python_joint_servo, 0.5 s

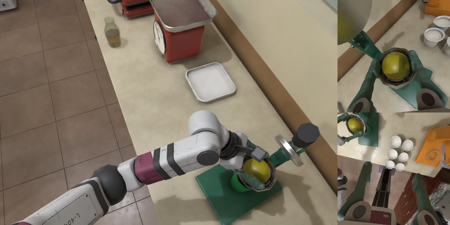R joints 113 7 6 -157 115 -160, 531 4 452, 0 0 -100, 0 -100 0, 100. L joints 29 28 92 57 -71 152, 603 242 189, 61 -54 -58, -66 -75 0, 70. Torso joints 855. Camera 314 193 765, 20 44 -88, 93 -37 3
right.servo_j([1.981, 0.126, 0.112, -2.737, 2.004, -2.793])
right.gripper.move(0.100)
left.servo_j([0.502, 0.489, 1.614, 0.995, -1.242, 2.650])
left.gripper.move(0.070)
torso.move(0.855)

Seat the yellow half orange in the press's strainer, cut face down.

right.servo_j([1.983, 0.124, 0.112, -2.737, 2.005, -2.792])
left.servo_j([0.350, 0.748, 1.846, 1.199, -1.211, 2.778])
left.gripper.move(0.100)
